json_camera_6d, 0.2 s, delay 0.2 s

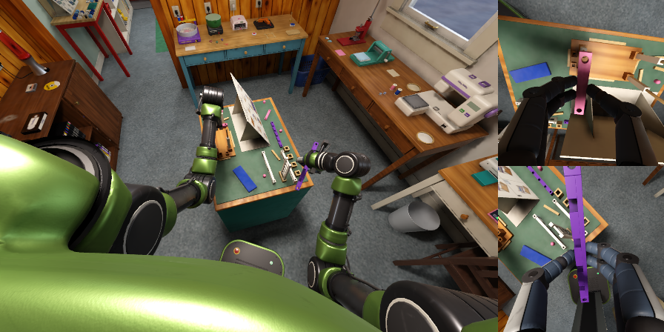R 243 -1 724, 7 13 99, 92 38 -12, 11, tips 0 -15 145, 12 13 147, -12 13 147. L -160 -207 888, -1 50 87, -28 -83 48, 11, tips 0 16 145, 12 -13 146, -12 -13 146. Base. Camera 934, 0 -49 -87
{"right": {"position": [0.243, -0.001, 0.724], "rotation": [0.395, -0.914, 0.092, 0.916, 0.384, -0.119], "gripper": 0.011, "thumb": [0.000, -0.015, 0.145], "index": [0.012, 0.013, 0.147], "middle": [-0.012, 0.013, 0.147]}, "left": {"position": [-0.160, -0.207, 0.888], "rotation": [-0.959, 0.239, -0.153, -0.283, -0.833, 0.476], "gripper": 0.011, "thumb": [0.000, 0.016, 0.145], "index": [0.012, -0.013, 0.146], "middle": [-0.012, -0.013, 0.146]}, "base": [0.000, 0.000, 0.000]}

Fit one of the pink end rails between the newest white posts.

{"right": {"position": [0.243, -0.001, 0.724], "rotation": [0.394, -0.914, 0.093, 0.916, 0.383, -0.118], "gripper": 0.000, "thumb": [0.000, -0.005, 0.142], "index": [0.012, 0.005, 0.144], "middle": [-0.012, 0.003, 0.143]}, "left": {"position": [-0.160, -0.202, 0.897], "rotation": [-0.965, 0.216, -0.148, -0.262, -0.832, 0.488], "gripper": 0.000, "thumb": [0.000, 0.008, 0.142], "index": [0.012, -0.006, 0.143], "middle": [-0.012, -0.007, 0.144]}, "base": [0.000, 0.000, 0.000]}
